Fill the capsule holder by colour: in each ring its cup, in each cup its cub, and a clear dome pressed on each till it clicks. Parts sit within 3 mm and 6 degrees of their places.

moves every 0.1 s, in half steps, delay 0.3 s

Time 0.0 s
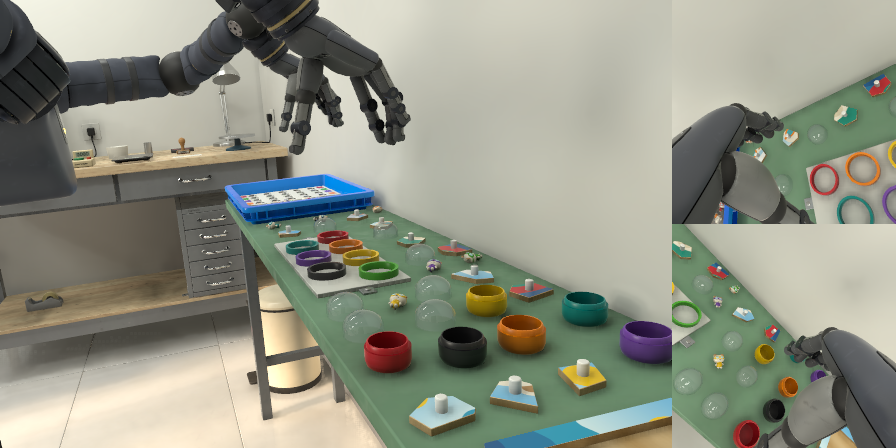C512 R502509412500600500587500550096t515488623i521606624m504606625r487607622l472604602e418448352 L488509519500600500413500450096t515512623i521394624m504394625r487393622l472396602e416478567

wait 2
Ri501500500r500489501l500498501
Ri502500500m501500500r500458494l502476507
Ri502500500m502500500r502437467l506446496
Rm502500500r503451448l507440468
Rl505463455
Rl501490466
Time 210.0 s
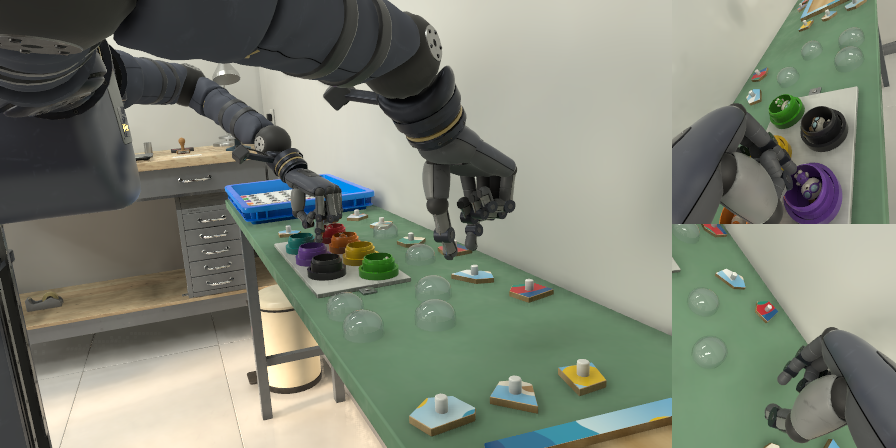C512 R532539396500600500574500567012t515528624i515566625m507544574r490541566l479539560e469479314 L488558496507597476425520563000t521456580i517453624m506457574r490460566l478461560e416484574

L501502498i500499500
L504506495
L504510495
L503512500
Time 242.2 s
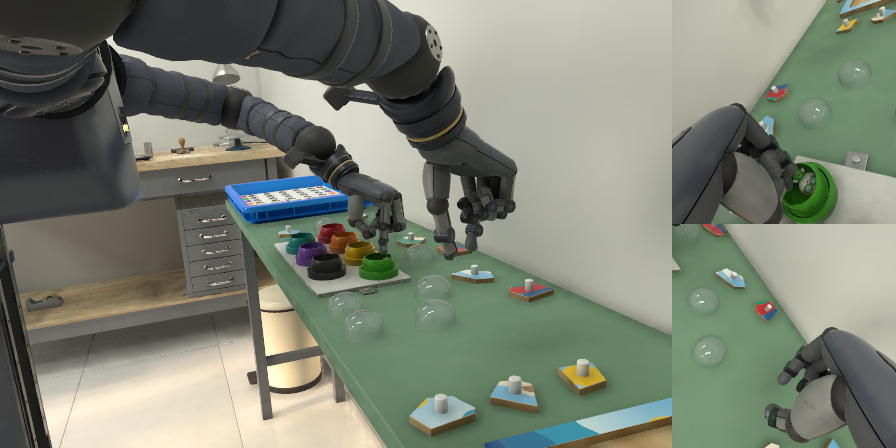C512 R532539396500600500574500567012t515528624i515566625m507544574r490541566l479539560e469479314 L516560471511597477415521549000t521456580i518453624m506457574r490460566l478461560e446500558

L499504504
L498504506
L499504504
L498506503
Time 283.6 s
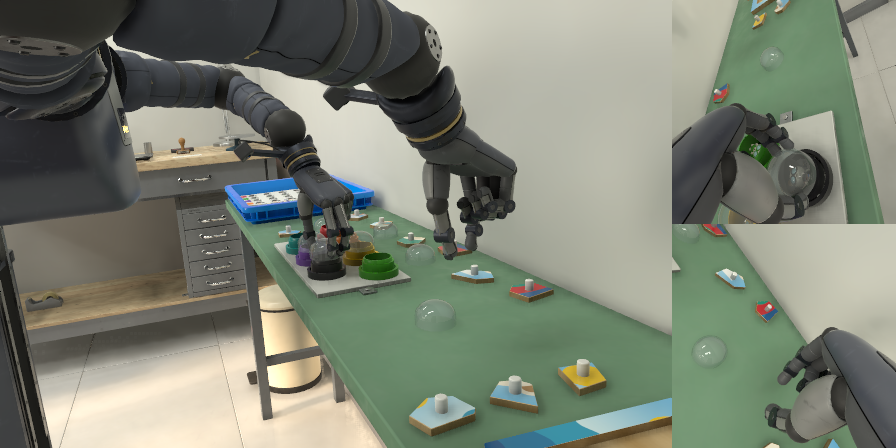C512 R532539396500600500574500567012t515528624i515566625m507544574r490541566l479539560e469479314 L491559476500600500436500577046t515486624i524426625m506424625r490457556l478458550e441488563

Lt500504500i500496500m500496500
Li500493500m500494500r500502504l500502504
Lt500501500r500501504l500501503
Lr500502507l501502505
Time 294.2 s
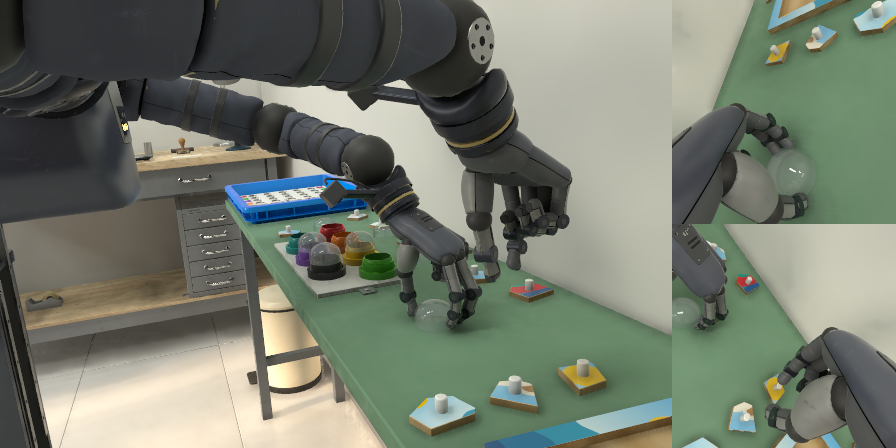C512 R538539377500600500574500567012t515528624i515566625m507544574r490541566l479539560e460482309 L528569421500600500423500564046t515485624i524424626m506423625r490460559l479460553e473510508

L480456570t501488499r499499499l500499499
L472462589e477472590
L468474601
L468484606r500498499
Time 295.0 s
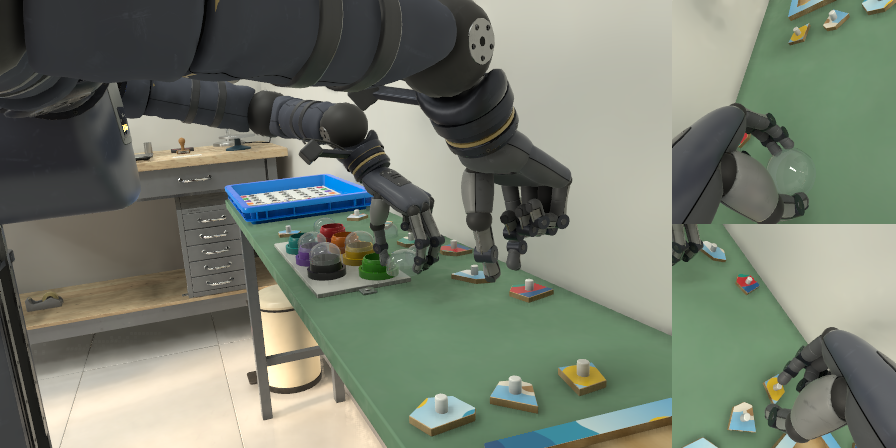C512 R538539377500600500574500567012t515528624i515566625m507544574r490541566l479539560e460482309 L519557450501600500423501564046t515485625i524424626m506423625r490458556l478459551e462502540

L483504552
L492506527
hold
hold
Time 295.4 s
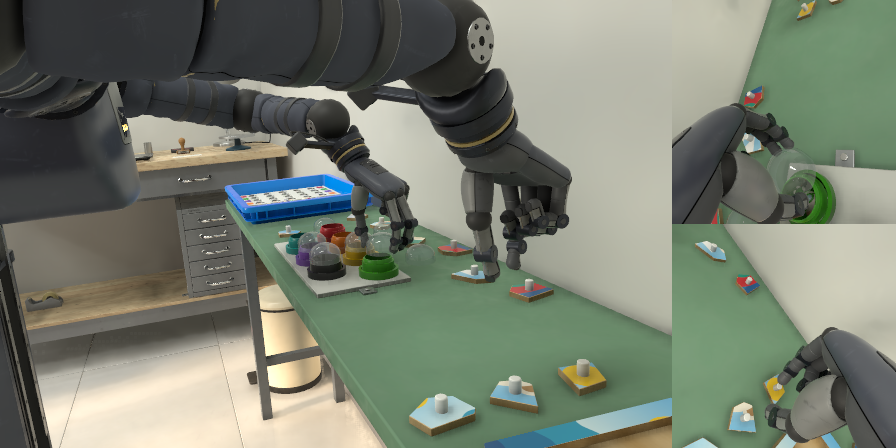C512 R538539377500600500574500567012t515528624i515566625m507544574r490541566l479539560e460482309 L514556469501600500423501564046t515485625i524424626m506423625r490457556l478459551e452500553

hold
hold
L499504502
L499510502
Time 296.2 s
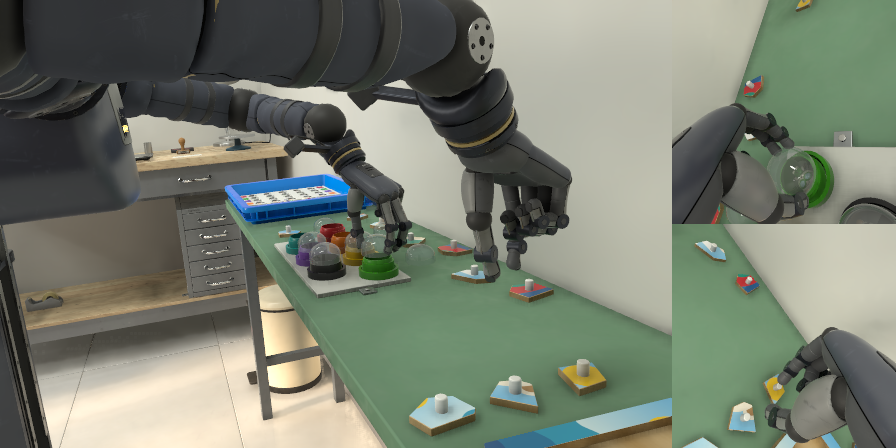C512 R538539377500600500574500567012t515528624i515566625m507544574r490541566l479539560e460482309 L513558471500600500423500564046t515485625i524425626m506423625r490457556l478459551e451501553

L500502500t500497500i500501500m500501500
Lt500501500i500499500m500499500
Lt500502500i500498500m500498500
Lt500503500i500497500m500497500
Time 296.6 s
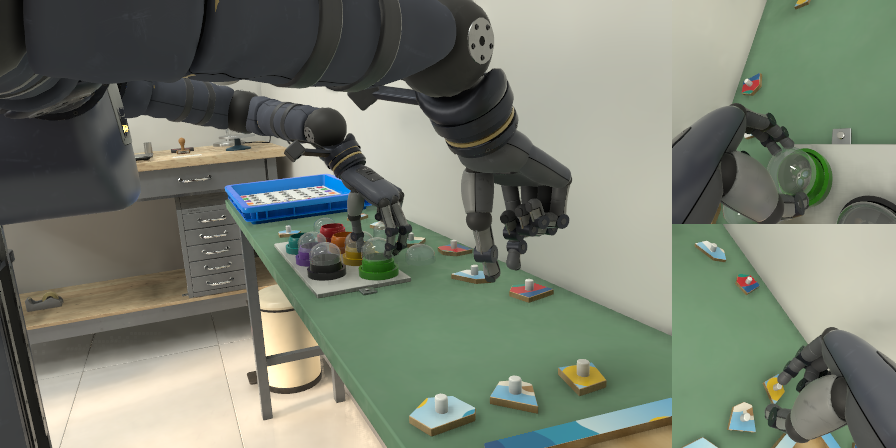C512 R538539377500600500574500567012t515528624i515566625m507544574r490541566l479539560e460482309 L513559471500600500423500564047t515486625i525424626m506422625r490457556l478459551e451501553

Lt500504500i500496500m500496500
Lt500504500i500494500m500495500r500502504l500500503
Lt500502500i499495500m500497500r500501504l500501503
Lr500502507l501502506
hold
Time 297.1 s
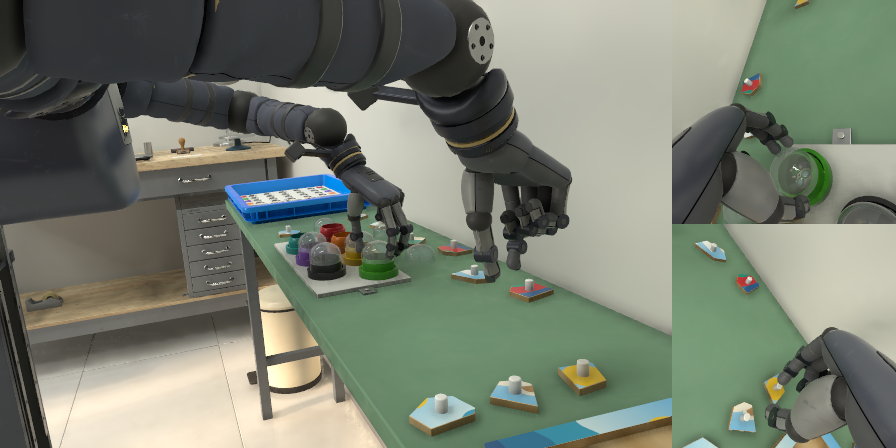C512 R538539377500600500574500567012t515528624i515566625m507544574r490541566l479539560e460482309 L513559471500600500423500564055t515490625i525420626m506418625r490457556l478459551e451502553

Lr500500503l500500503
Lr500500502l500500502
Lr500500502l500500502
hold
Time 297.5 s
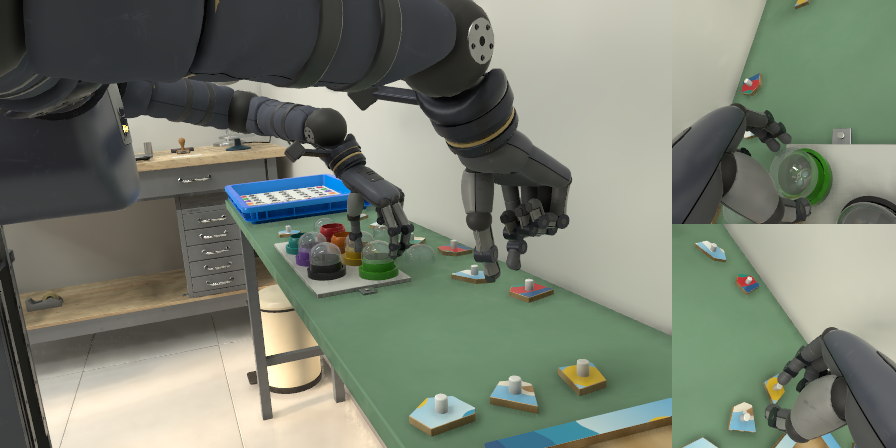C512 R538539377500600500574500567012t515528624i515566625m507544574r490541566l479539560e460482309 L513559471500600500423500564060t515491625i524416626m506416625r490459563l479461557e451502553

Lr500500501
hold
L499502502
L499504502t500497500i500503500m500504500
Lt500496500i500504500m500505500
Li500505500m500505500
Lt500496500i500505500m500505500
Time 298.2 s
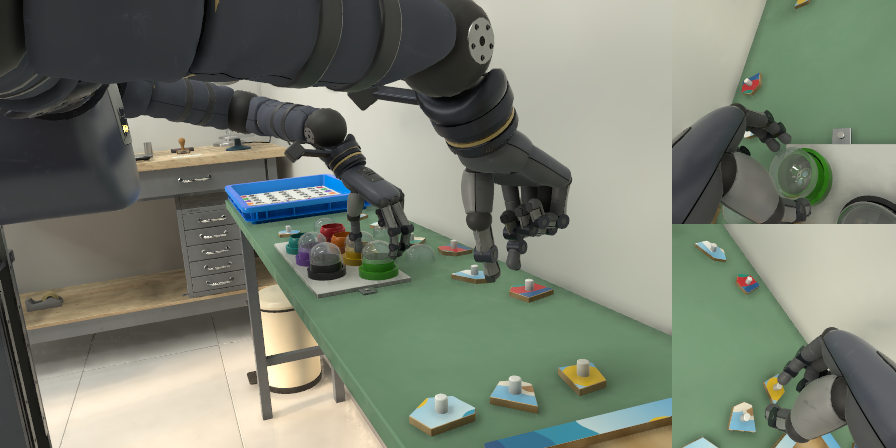C512 R538539377500600500574500567012t515528624i515566625m507544574r490541566l479539560e460482309 L513560471500600500423500564058t515490625i524416626m506417625r490459566l478461559e450502554

Lt500496500i500505500m500505500
Lt500501500i500506500m501500500
L500500500t500500499i500501500m500501500
Lt500492499i500503499m500504499
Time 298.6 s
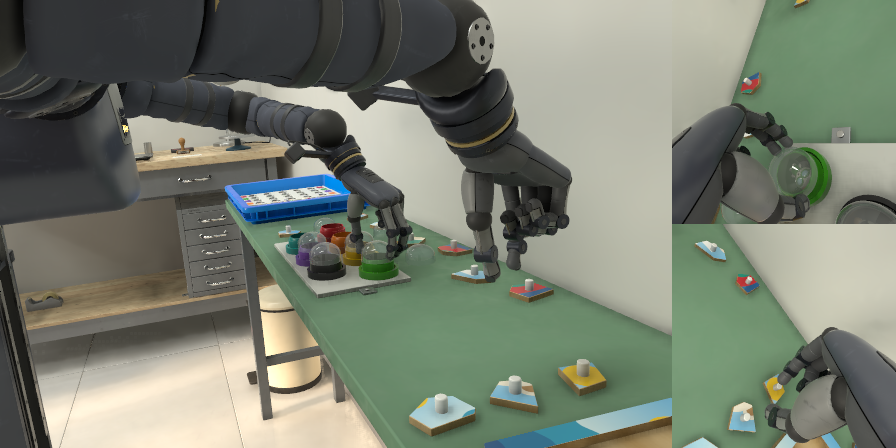C512 R538539377500600500574500567012t515528624i515566625m507544574r490541566l479539560e460482309 L513560471500600500423500564049t515487625i524423626m506422626r490459566l478461559e450502554

Lt501484498i499506499m500508498r500500497l501500497
Lt501480497i499509498m500510497
Lr500500497
L500504500t501481497i499510499m500511498r500500497l501500498
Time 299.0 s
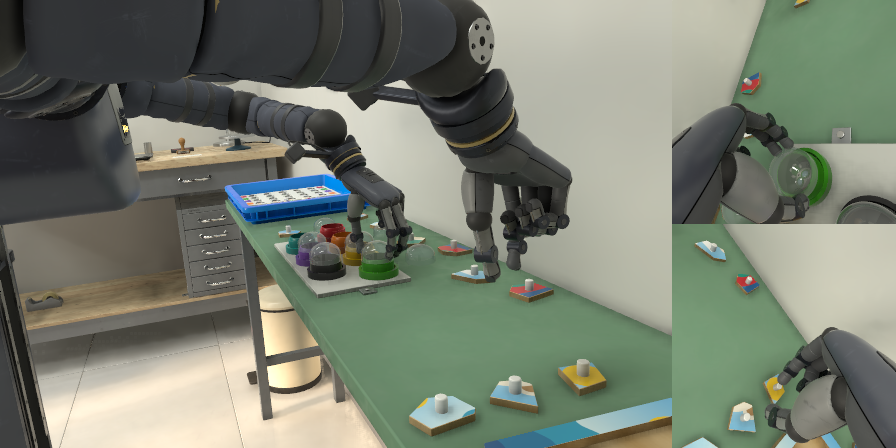C512 R538539377500600500574500567012t515528624i515566625m507544574r490541566l479539560e460482309 L513560471500600500423500564047t515486624i524424625m506423625r490459565l479461559e450502553

L500510500l500500498
L500514500r500500497l500500498
L499520502i499509498r500500497l500500498
L499524502
L499526502t502480497r500499498l500499498
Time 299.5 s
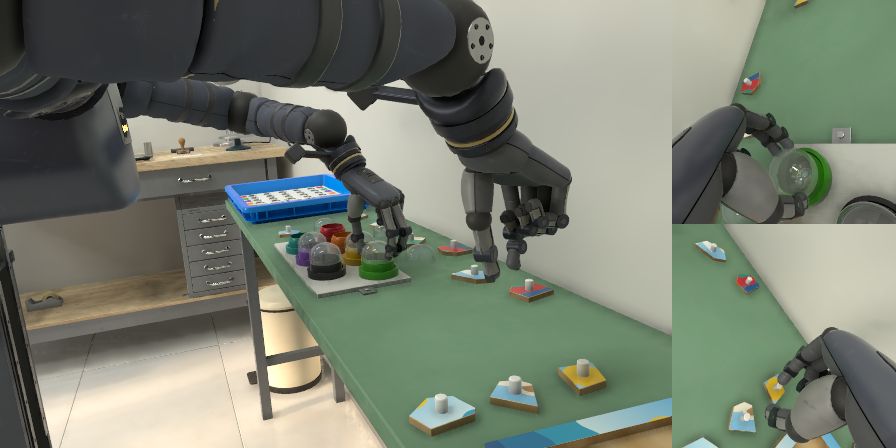C512 R538539377500600500574500567012t515528624i515566625m507544574r490541566l479539560e460482309 L513560471501600500423501564045t515485624i524425626m506424625r490460561l479460555e450502553

hold
L499520502
L499514502t501479497i499509499r499499499l500499499
L497506500
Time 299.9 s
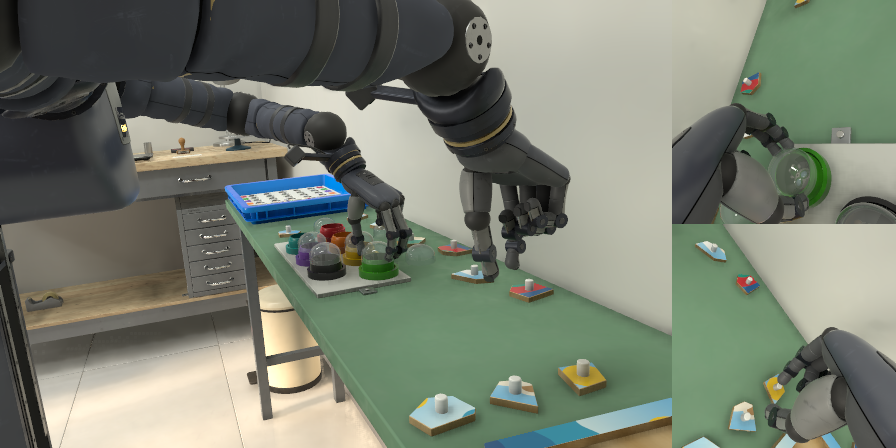C512 R537539377500600500574500567012t515528624i515566625m507544574r490541566l479539560e460482309 L513561471501600500423501564046t515486624i524426625m506424625r490459558l479460552e450503553

L497498500500502503500
L497492500r500499499
L499490502500500500500
L499488502
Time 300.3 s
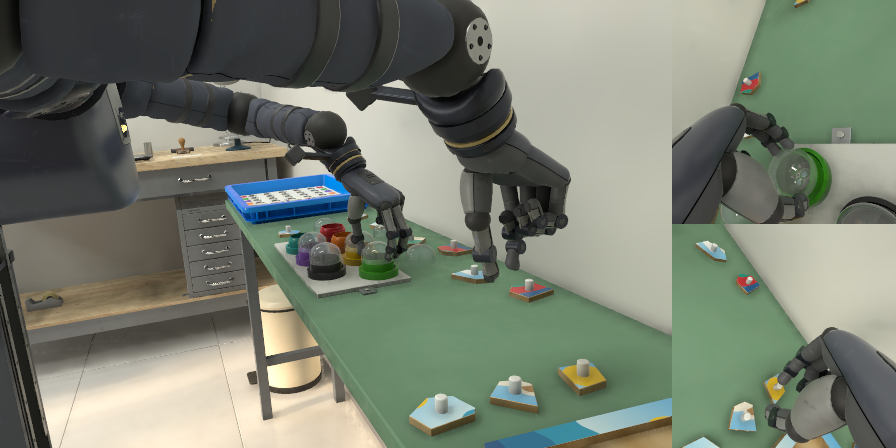C512 R538539377500600500574500567012t515528624i515566625m507544574r490541566l479539560e460483309 L513560471500600500423500564046t515485624i524425625m506424625r490458557l478459551e451502553

L498492499
L500496500
hold
hold
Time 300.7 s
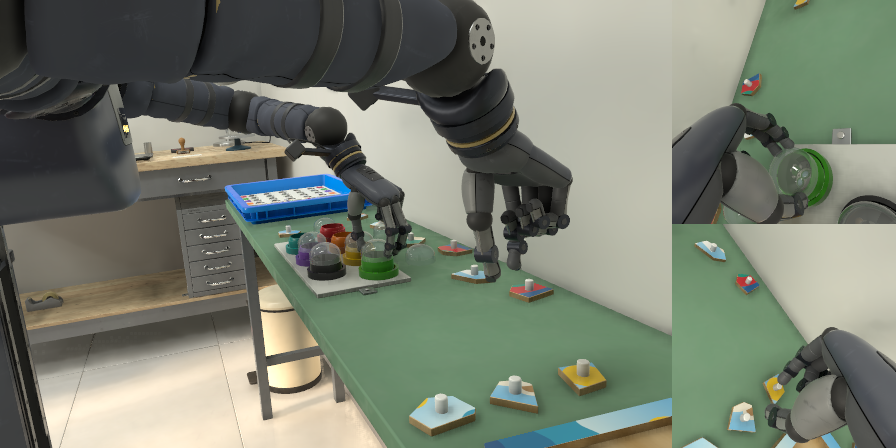C512 R538539377500600500574500567012t515528624i515566625m507544574r490541566l479539560e460482309 L513558471500600500424500565045t515485624i524425625m506424626r490458556l478459551e451501554

hold
L500500500
L500504500
L500506497
L498506499t501486498i499508499m500508498
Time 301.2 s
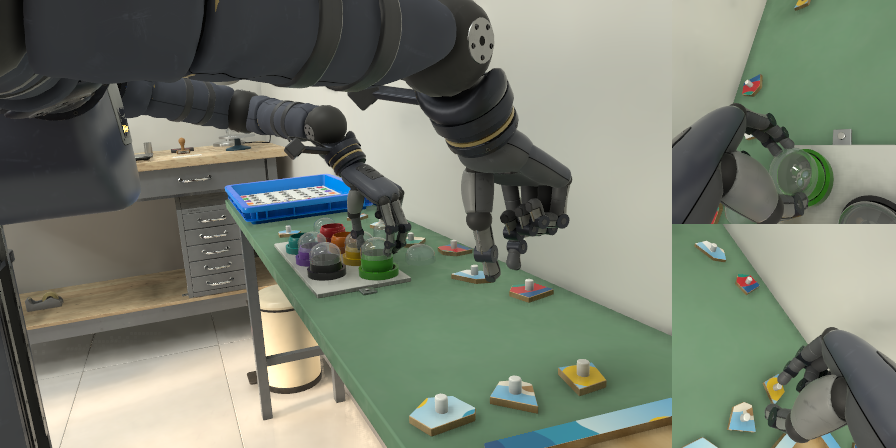C512 R538539377500600500574500567012t515528624i515566625m507544574r490541566l479539560e460482309 L513558471500600500424500565045t515485624i524425625m506424626r490458556l478459551e451501554

L500504500t500495500i500503500m500503500
Lt500501500i500499500m500499500
Lt500502500i500498500m500498500
Lt500503500i500496500m500497500
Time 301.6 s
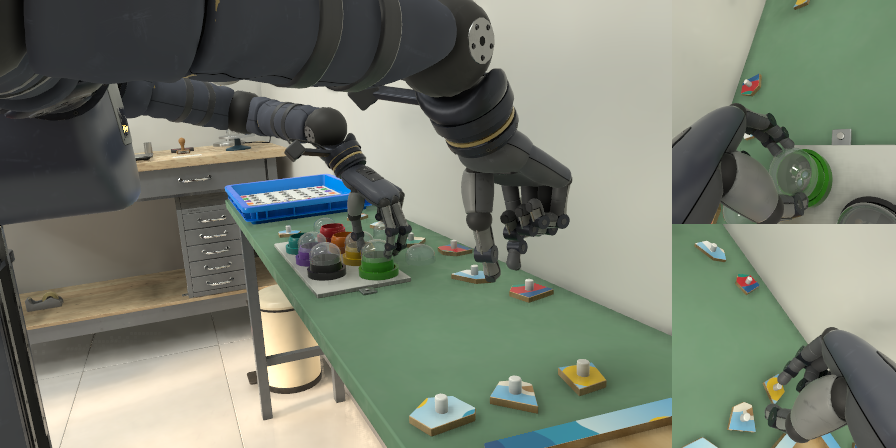C512 R538539377500600500574500567012t515528624i515566625m507544574r490541566l479539560e460482309 L513559471500600500424500565046t515485624i524425626m506424626r490457556l478459551e451502553

Lt500504500i500496500m500496500
Li500493500m500494500r500500503l500501502
Li499495500r500501504l501502505
Lr500502507l500501504
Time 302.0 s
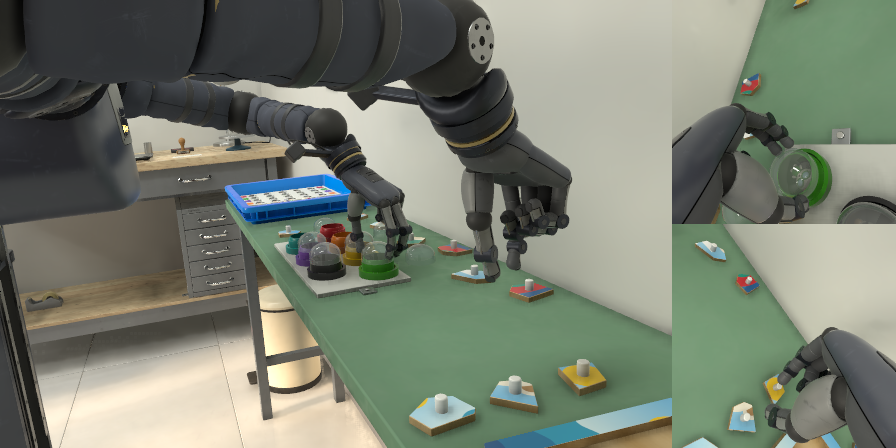C512 R538539377500600500574500567012t515528624i515566625m507544574r490541566l479539560e460482309 L513559471500600500424500565053t515489625i525421626m506420626r490458556l478459551e451502553

Lr500501504
Lr500499503l500500502
L502496501t500499500r500500502
L505492506500498500500t500502500i500497500m500498500r500501503
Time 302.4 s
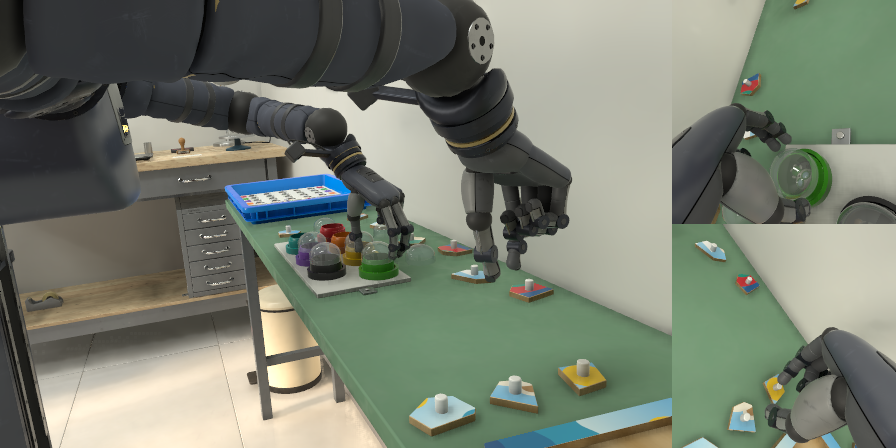C512 R538539377500600500574500567012t515528624i515566625m507544574r490541566l479539560e460482309 L513559471500600500424500565060t515491625i524416626m507416626r490459562l478460556e451502553

L520488520500490500500l501500502
L535488534500482500500
L551490549500476500500
L561492559500470500500l500501501e502488501
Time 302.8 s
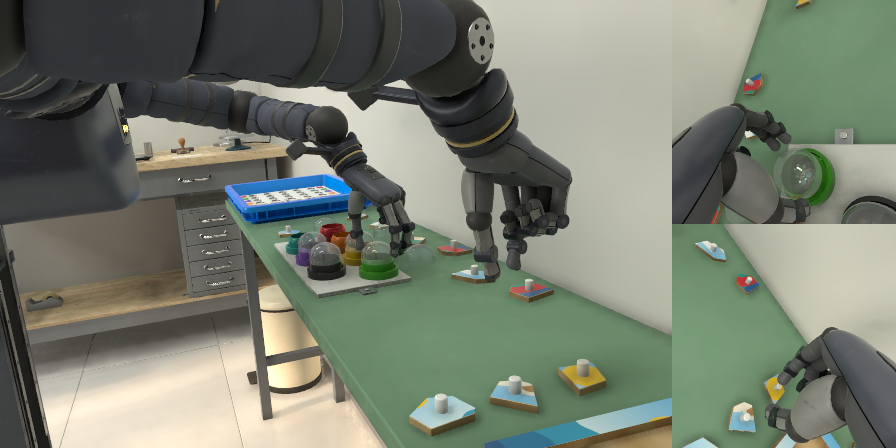C512 R538539377500600500574500567012t515528624i515566625m507544574r490541566l479539560e460482309 L515558473500600500422500562063t515492625i524414626m507414626r490460565l478460558e451501554

L563492560500468500500e507486498
L558494556500472500500
L543496543500480500500
L528496526501486498500
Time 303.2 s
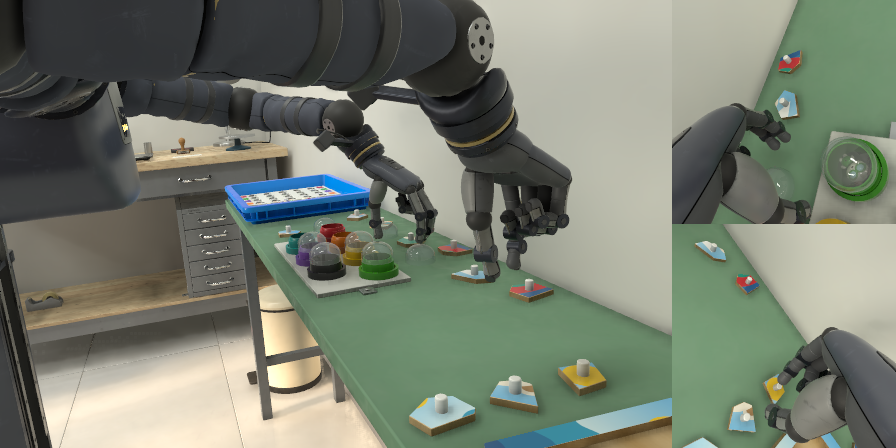C512 R538539377500600500574500567012t515528624i515566625m507544574r490541566l479539560e460482309 L527556484500600500411500545064t515493625i524414626m507414626r490460566l479461559e451499554

L512498511
L503500502
hold
hold
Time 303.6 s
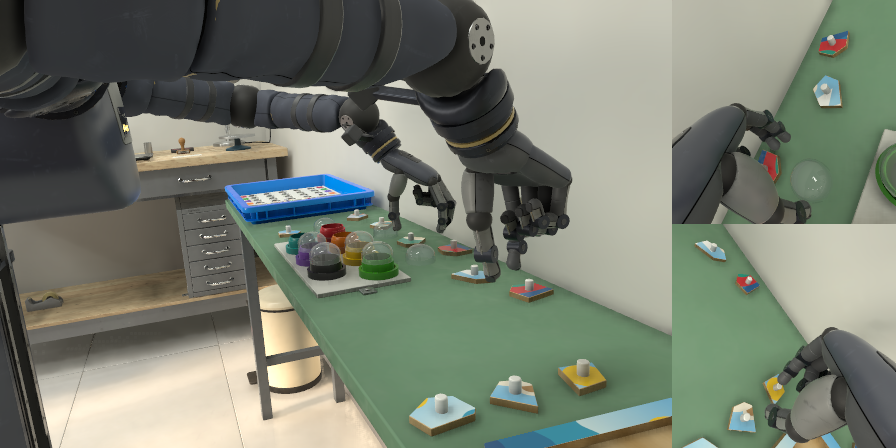C512 R538539377500600500574500567012t515528624i515566625m507544574r490541566l479539560e460482309 L534555490500600500406500535064t515493625i524414626m507414626r490460566l478461559e452499553

L500514500
L497532500
L497550500
L499558502
L500548500
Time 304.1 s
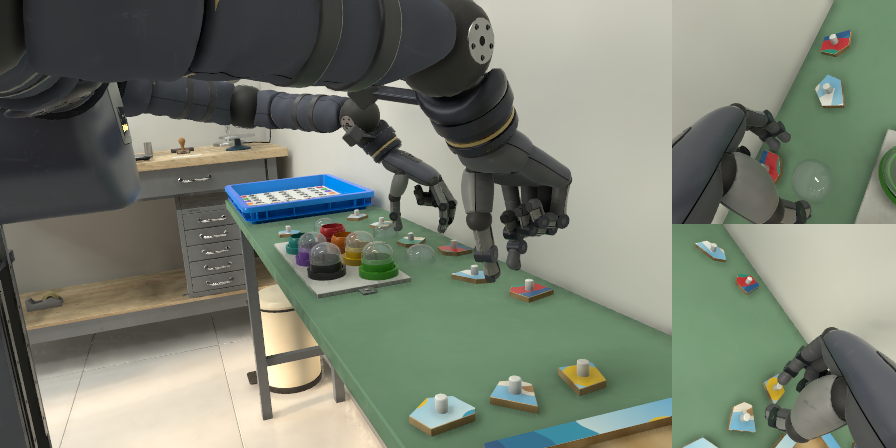C512 R538539377500600500574500567012t515528624i515566625m507544574r490541566l479539560e460482309 L534557490500600500406500535064t515493625i524414626m507414626r490460566l478461559e452500553

L500528500
L498512499
hold
hold
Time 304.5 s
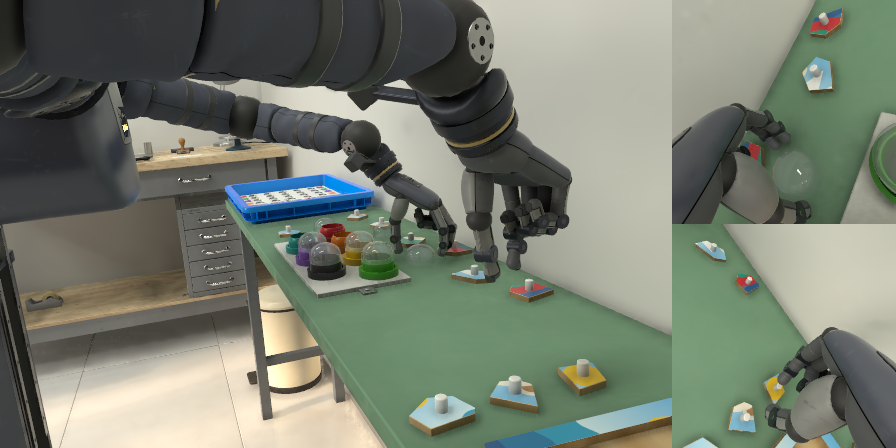C512 R538539377500600500574500567012t515528624i515566625m507544574r490541566l479539560e460482309 L534568491500600500406500535064t515493625i524414626m507414626r490460566l478461559e451506551

Lt500496500i500503500m500505500
Li500504500
Lt500496500m500505500
Lt500496500i500504500m500506500
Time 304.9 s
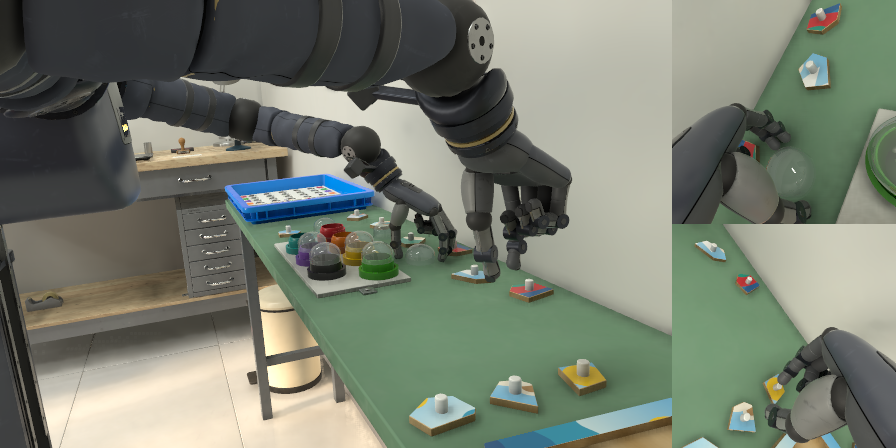C512 R538539377500600500574500567012t515528624i515566625m507544574r490541566l479539560e460482309 L534569490500600500406500535062t515492625i524414626m507415626r490460566l478461559e451506551

Lt500496500i500504500m500506500
Lt500496500i500504500m500506499
Lt500501500i500505500m500501499
Li500505500
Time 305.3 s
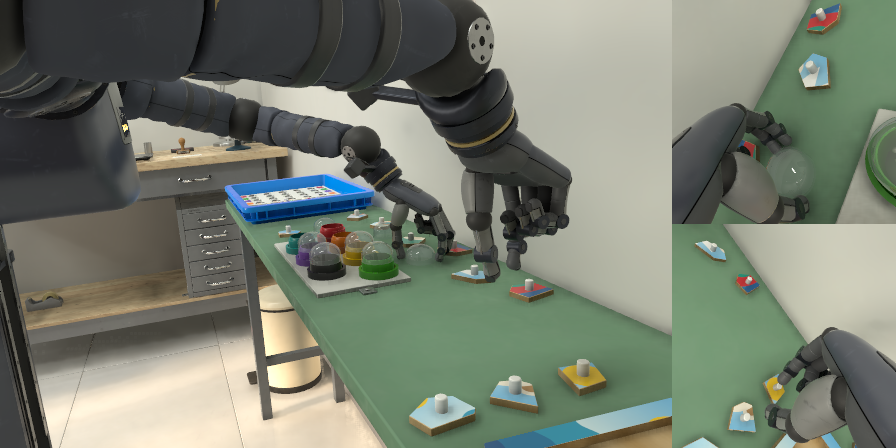C512 R538539377500600500574500567012t515528624i515566625m507544574r490541566l479539560e460482309 L534569490500600500406500535051t515488625i524419626m507422626r490460566l478461559e451506551

Li500506500
Li500506500
Lt500497500i500501500m500501500
Lt501491499i500502499m500503499r500500499l501499499
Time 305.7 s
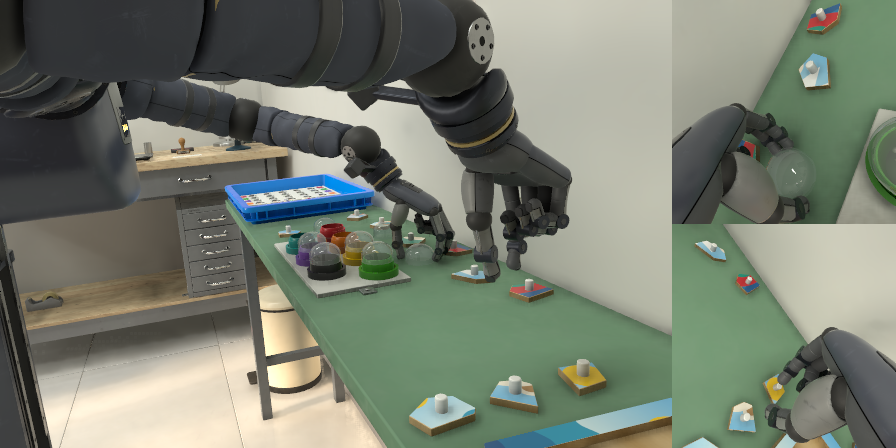C512 R538539377500600500574500567012t515528624i515566625m507544574r490541566l479539560e460482309 L534569490500600500406500535050t515489625i524425626m507423625r490460566l478461559e451506551

Lt501486499i499504499m500505499r500500497l501500497
Li499506499m500505499l501500497
Lt501488499i499508499m500507499r500500497l501500497
Lr500500497l501500497
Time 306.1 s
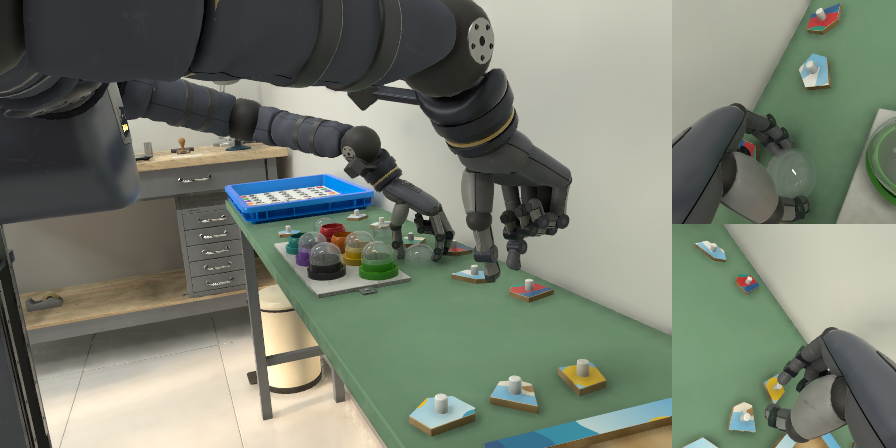C512 R538539377500600500574500567012t515528624i515566625m507544574r490541566l479539560e460482309 L534569490500600500406500535047t515487624i524425626m507424625r490460565l479461558e451506551

Lr500500497
Lt501488499r500500497l500500498
hold
L500498500r500499497l500499498
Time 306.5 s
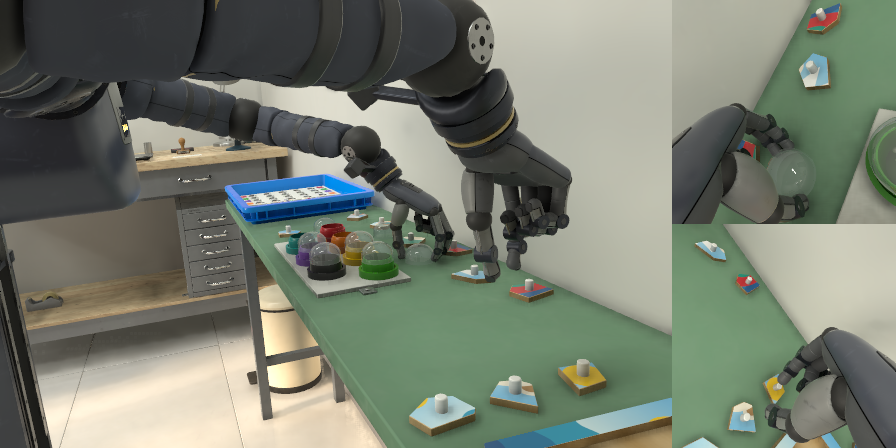C512 R538539377500600500574500567012t515528624i515566625m507544574r490541566l479539560e460482309 L534569490500600500406500535046t515487624i524426626m507425625r490460561l480461554e451506551

L500494500
L499486502
L495466504
L488446509r499499499l500499499e490470520
L469434521e477458533
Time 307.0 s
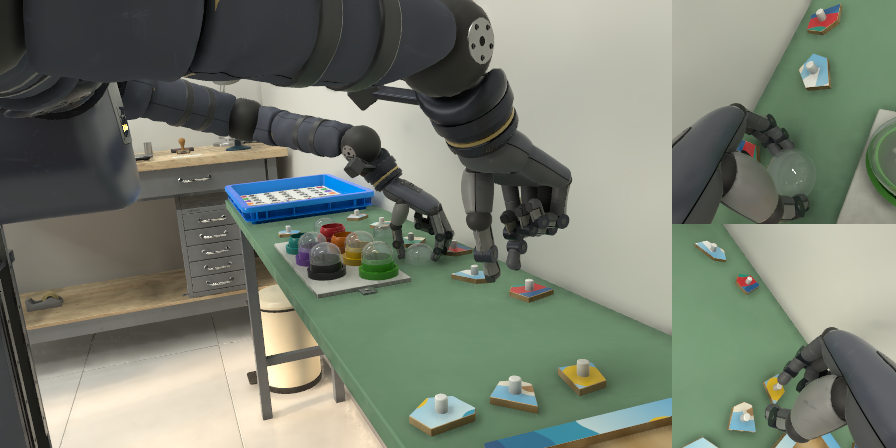C512 R538539377500600500574500567012t515528624i515566625m507544574r490541566l479539560e460482309 L534568490500600500406500535046t515487625i524427626m507425625r491459557l479460552e451505551

L449432534
L432442544r500498499l500499500
L421458551
L415482556
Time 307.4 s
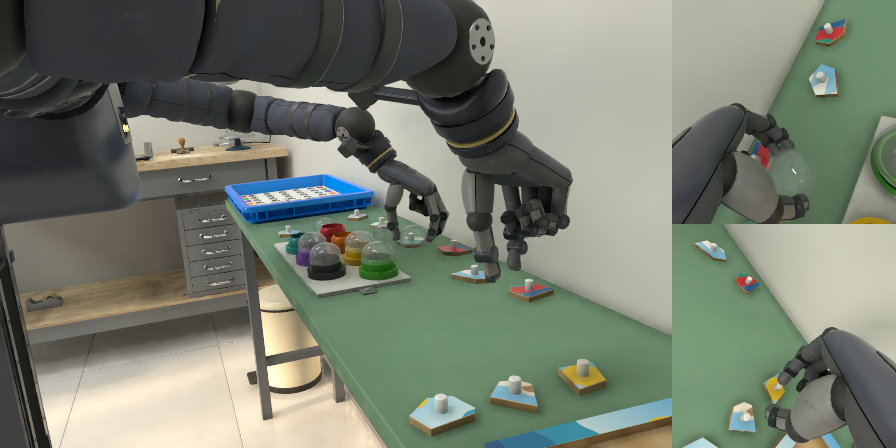C512 R538539377500600500574500567012t515528624i515566625m507544574r490541566l479539560e460482309 L529556494500600500406500535046t515487625i524427626m507425625r490459557l479459551e446498558

L414502558
L423524549499500502500
L438536539
L461534525
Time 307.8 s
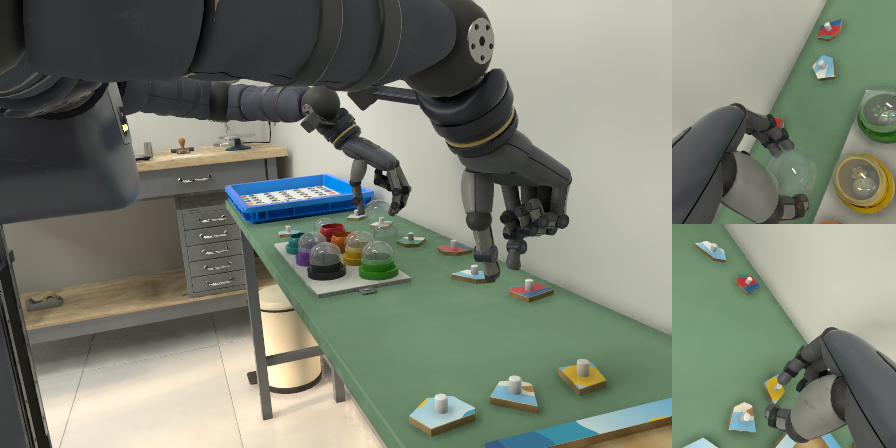C512 R538539377500600500574500567012t515528624i515566625m507544574r490541566l479539560e460482309 L512549505501600500406500535046t515487625i524427626m507425625r490457556l478458551e428495569

L482524511
L495512504
hold
hold
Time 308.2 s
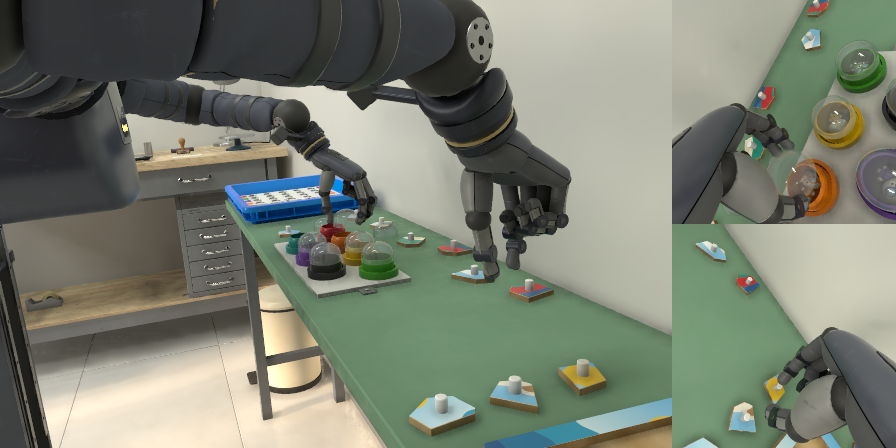C512 R538539377500600500574500567012t515528624i515566625m507544574r490541566l479539560e460482309 L501555512500600500406500535046t515487625i524427626m507425625r490457556l478458551e417496573

L499504502
L499510502
L499512502
L500510500
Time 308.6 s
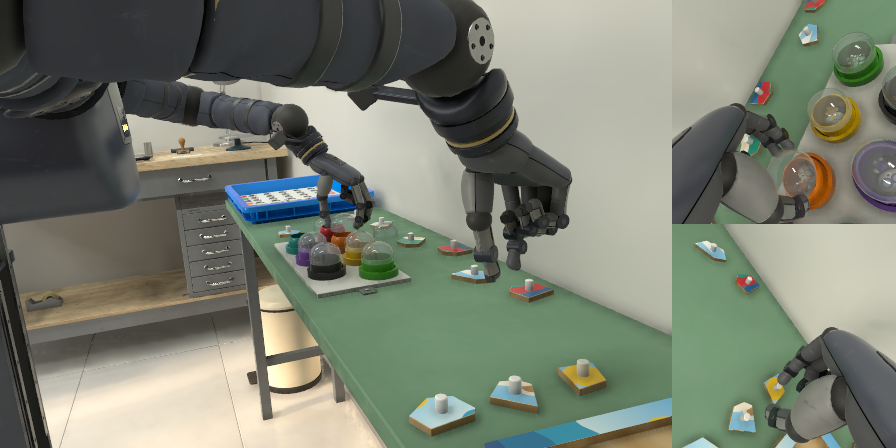C512 R538539377500600500574500567012t515528624i515566625m507544574r490541566l479539560e460482309 L501557513500600500406500535047t515487625i524426626m507425625r490457556l478458551e417496573

L500508500
Lt500490499i500505499m500504499
L500502500t500497500i500502500m500501500
Lt500501500i500499500m500499500
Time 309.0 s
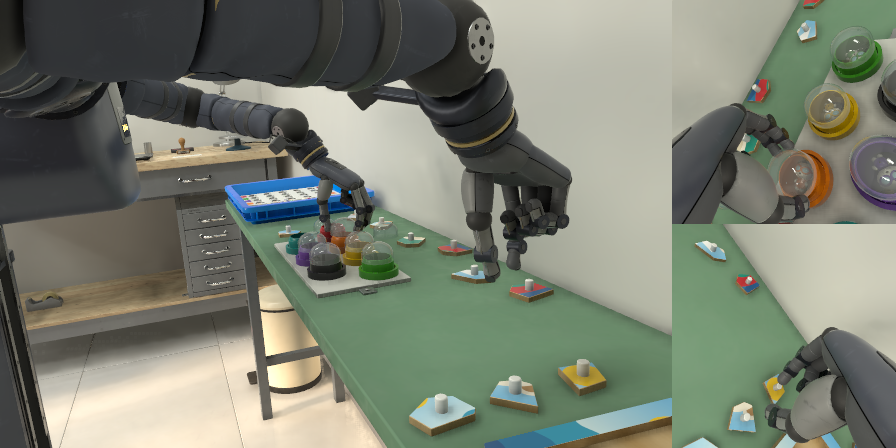C512 R538539377500600500574500567012t515528624i515566625m507544574r490541566l479539560e460482309 L501559513500600500406500535047t515487625i524426626m507425625r490457556l478458551e417497573

Lt500502500i500498500m500498500
Lt500503500i500497500m500497500
Lt500504500i500496500m500496500
Li500491500m500494500r500502504l501502502
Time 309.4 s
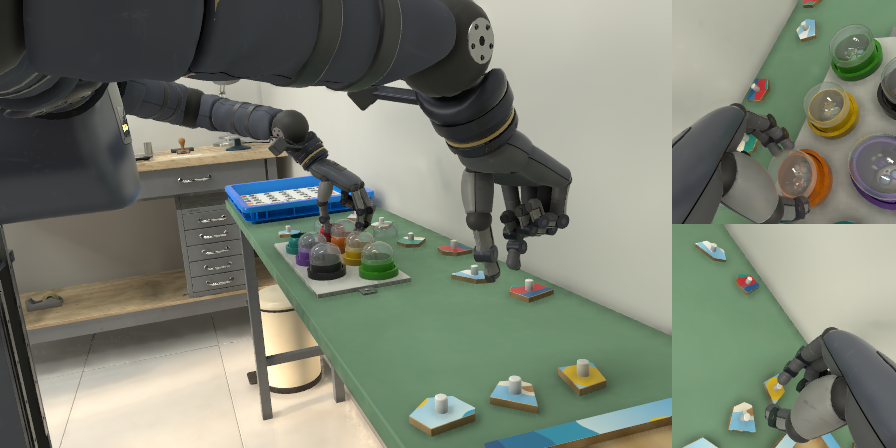C512 R538539377500600500574500567012t515528624i515566625m507544574r490541566l479539560e460482309 L501559513500600500406500535050t515489625i524425626m507423625r490457556l478458551e417497573

Lt500499500i500493500r500501503l500501503
Lr500502507l501502506
Ll500501504
Lr500500504l500500503
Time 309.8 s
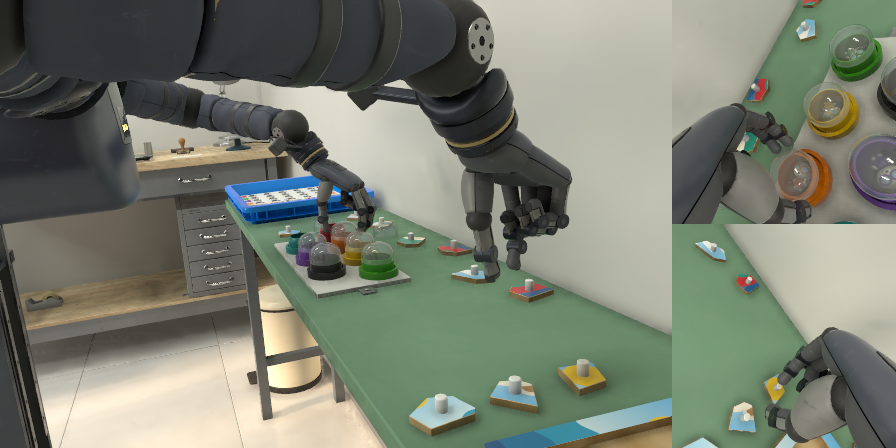C512 R538539377500600500574500567012t515528624i515566625m507544574r490541566l479539560e460482309 L501559513500600500406500535060t515493625i524417626m507417625r490459559l479460553e417497573

Lr500500502l500500502
Lr500500502
hold
L497502500l500500501
L496502502t500497500i500503500m500504500r500500501
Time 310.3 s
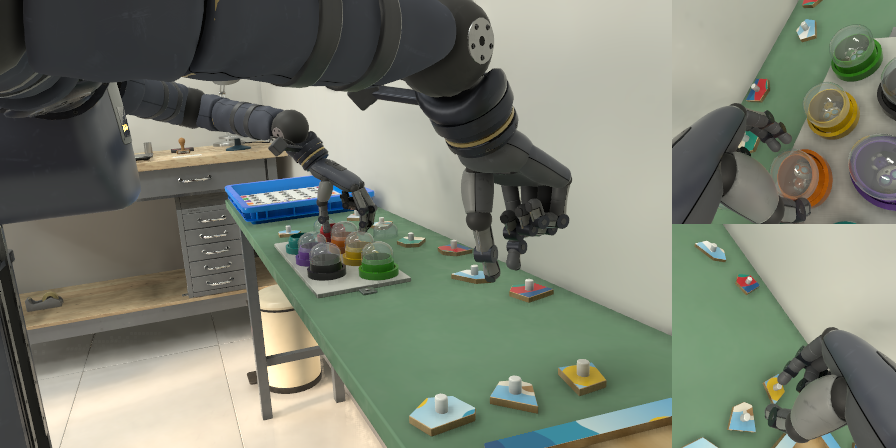C512 R538539377500600500574500567012t515528624i515566625m507544574r490541566l479539560e460482309 L501559513500600500406500535059t515491625i524416626m507417625r490460565l478461558e417497573

L496502502500498500500t500496500i500504500m500505500
Lm500505500
Lt500496500i500505500m500505500
Lt500496500i500506500m500505500
Lt500501500i500506500m499500500
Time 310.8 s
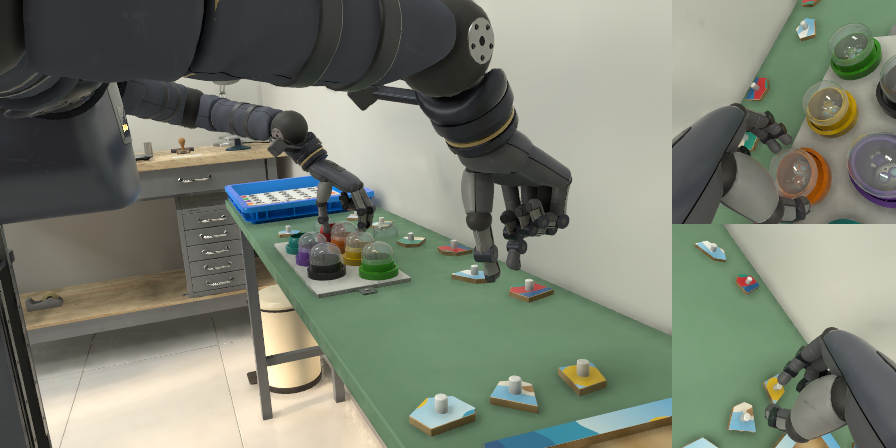C512 R538539377500600500574500567012t515528624i515566625m507544574r490541566l479539560e460482309 L500560513500600500406500534053t515488625i524419626m507421625r490460566l478461559e417497573

Li500507500
Lt500493499i499504499m500504499r500500499l501500500
Lt501485498i499507498m500508498r500500497l501500498
Lt501480497i498510498m500510498
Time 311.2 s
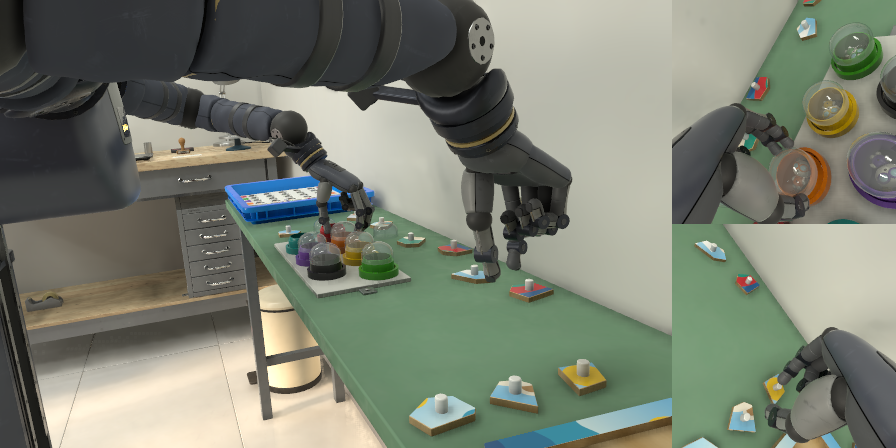C512 R538539377500600500574500567012t515528624i515566625m507544574r490541566l479539560e460482309 L500560513500600500406500534049t515487625i524424626m506422626r490460566l478461559e417497573

Lr500500497l501500497
L500504500t501481497i499511498m500511498r500500497
L500510500m500511497r500500497l500500498
L500514500r500500497l500500498e503500500
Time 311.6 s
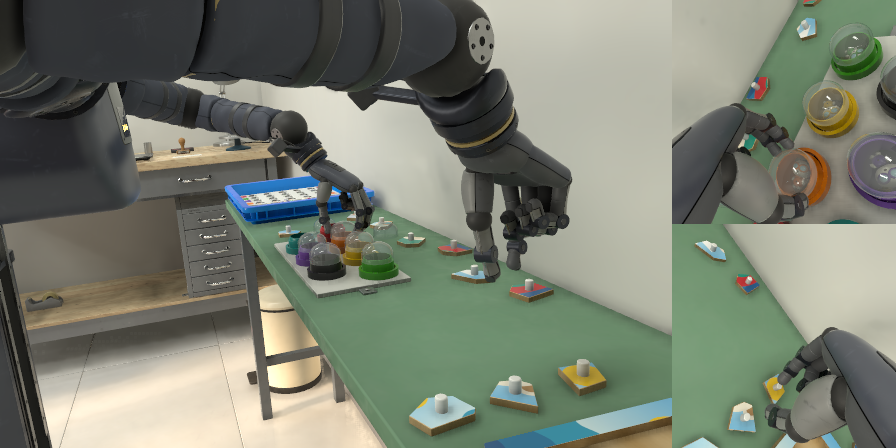C512 R538539377500600500574500567012t515528624i515566625m507544574r490541566l479539560e460482309 L500560513500600500406500534045t515485624i524425625m506424625r490460564l479461557e417497573

L497520500e503500500
L497522500t502480497m500510498r500499497l500499498
L499524502
Lr500499498l500499498
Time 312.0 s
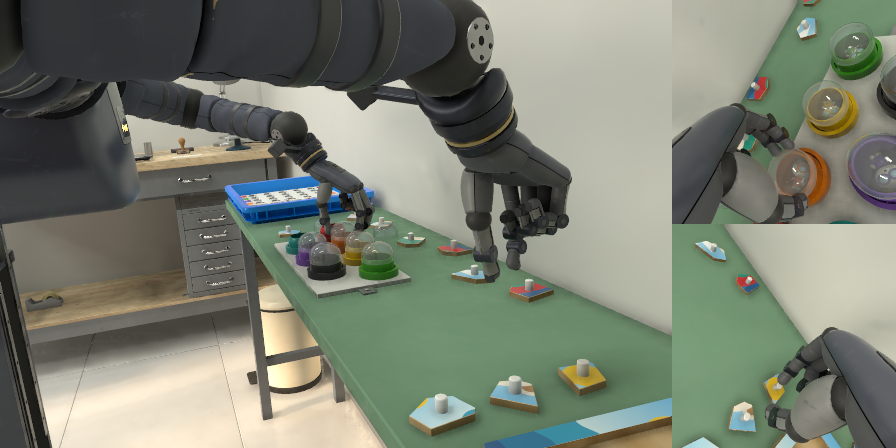C512 R538539377500600500574500567012t515528624i515566625m507544574r490541566l479539560e460482309 L500560513501600500406501534045t515486624i524426625m506425625r490460560l479460555e417497573

L496520502
L496512502r499499498l500499498
L496506502
L498498503
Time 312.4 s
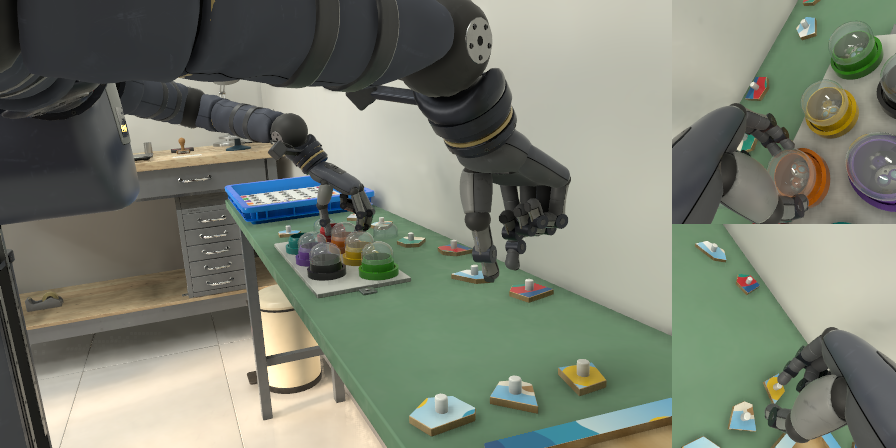C512 R537539376500600500574500567012t515528624i515566625m507544574r490541566l479539560e460482309 L500561513501600500406501534046t515486624i524427625m506425625r490459557l479459552e417497572

L498490503
L499488502
L500488500
hold
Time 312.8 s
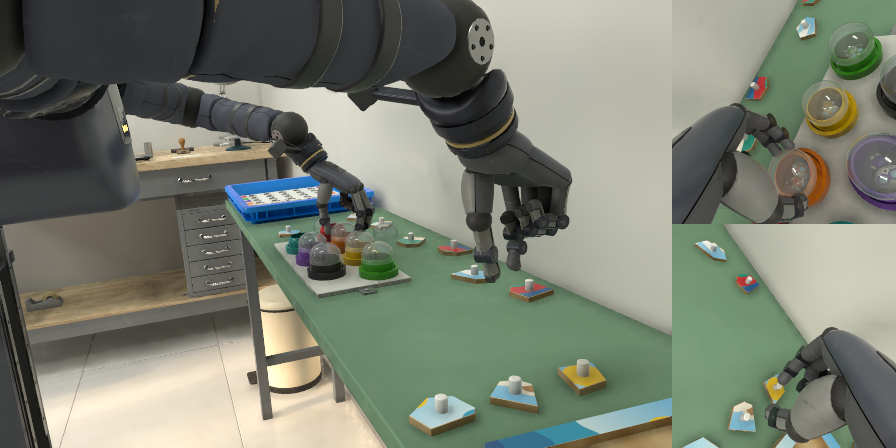C512 R538539377500600500574500567012t515528624i515566625m507544574r490541566l479539560e460482309 L500560513500600500406500534045t515485624i524426625m506424625r490458556l478458551e417496573

L500496500
hold
hold
L501504498
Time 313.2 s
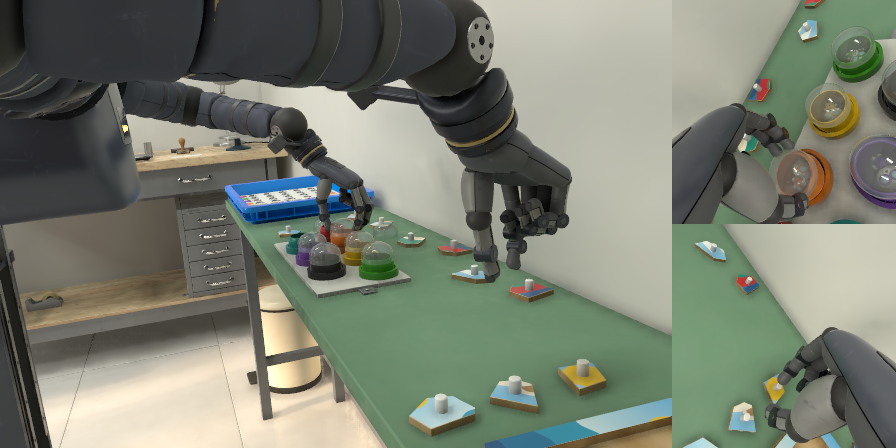C512 R538539377500600500574500567012t515528624i515566625m507544574r490541566l479539560e460482309 L500558513500600500406500534045t515485625i524426625m506425625r490458556l478458551e417496573

L503506500
L503510500t500480496r500499500
L500512500t500485498i499507499m500508498
Lt500495500i500503500m500503500
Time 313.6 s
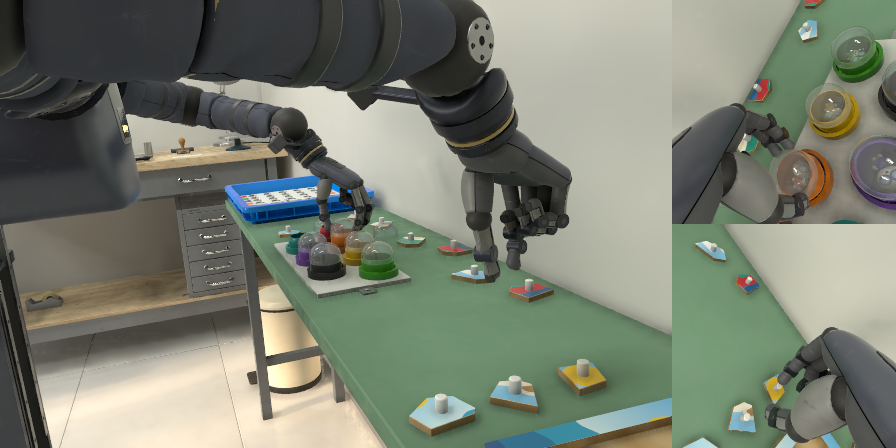C512 R538539377500600500574500567012t515528624i515566625m507544574r490541566l479539560e460482309 L500559513500600500406500534045t515485625i524426625m506425625r490458556l478458551e417496573

Lt501501500i500499500m500499500r500501500
Lt501502500i500498500m500498500
L500502500t500503500i500497500m500497500
Lt500504500i500496500m500496500
